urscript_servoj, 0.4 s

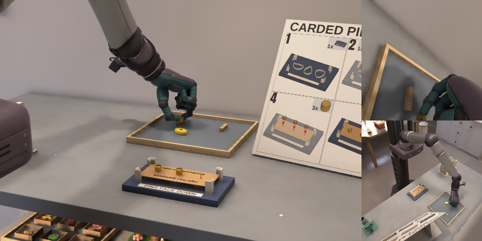R joints 4 70 12 62 106 -44 -107, 725 -74 22, -16 -32 -93, 90 -44 0, 1, tips 18 35 105, 18 57 108, 7 45 63, -10 41 57, -22 41 51. Torso joints 781. Base. Camera -420 -531 426, 88 36 -31, 37 -93 0
servoj([0.0618, 1.2295, 0.2124, 1.0888, 1.8418, -0.7596, -1.8686])
rq_move(253)
set_thumb([0.018, 0.035, 0.105])
set_index([0.018, 0.057, 0.108])
set_middle([0.007, 0.045, 0.063])
set_ring([-0.010, 0.041, 0.057])
set_little([-0.022, 0.041, 0.051])
set_torso([0.781])
set_base([0.000, 0.000, 0.0000])

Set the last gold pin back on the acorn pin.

servoj([0.0998, 1.0369, 0.1417, 1.3894, 1.7356, -0.6030, -1.7768])
rq_move(255)
set_thumb([0.019, 0.042, 0.102])
set_index([0.020, 0.050, 0.104])
set_ring([-0.010, 0.043, 0.056])
set_little([-0.021, 0.041, 0.051])
